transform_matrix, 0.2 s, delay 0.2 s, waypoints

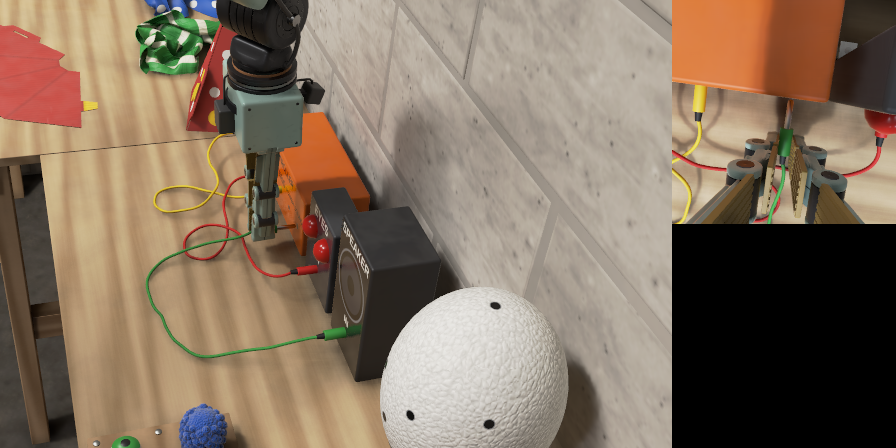R 764 480 57, 4 0 -100, 0 -100 0, 12. Camera 464 -554 912, 29 73 -62, 95 -31 9
matrix: 0.999 -0.003 0.035 0.764 -0.003 -1.000 0.001 0.480 0.035 -0.002 -0.999 0.057; gripper: 0.012

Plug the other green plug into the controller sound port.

matrix: 0.999 0.011 0.036 0.780 0.011 -1.000 -0.001 0.480 0.036 0.002 -0.999 0.057; gripper: 0.000
